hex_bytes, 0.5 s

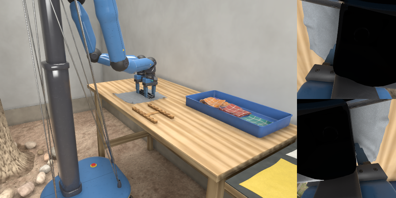R 15 461 1434, -1 100 2, 84 0 54, 51. L -45 462 1527, 1 100 -1, -84 0 -54, 50. Base. Camera 478, 0 32 95, 100 -1 0

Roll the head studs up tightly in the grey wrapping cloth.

80483480B80080080080C7FA7D37FB80080080081F800800800
